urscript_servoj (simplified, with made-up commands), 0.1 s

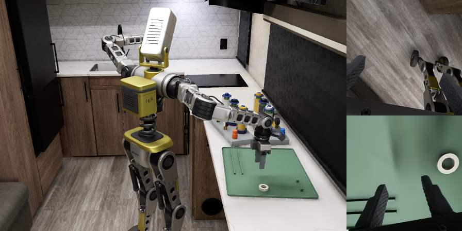R joints 81 124 -100 104 -89 71 16, 148 -595 84, 0 0 -100, -60 -80 0, 50. L joints -7 115 17 107 117 -91 22, 359 395 295, 0 0 -100, 0 -100 0, 110. Torso joints 484. Base. Camera -1020 -1314 862, 62 69 -38, 74 -67 -1
right: servoj([1.4058, 2.1701, -1.7442, 1.8165, -1.5536, 1.2455, 0.2830])
right: rq_move(139)
left: servoj([-0.1265, 2.0144, 0.2961, 1.8641, 2.0356, -1.5824, 0.3913])
left: rq_move(0)
set_torso([0.484])
set_base([0.000, 0.000, 0.0000])

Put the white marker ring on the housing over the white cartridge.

right: servoj([1.4125, 2.1768, -1.8185, 1.6617, -1.5097, 1.1844, 0.1964])
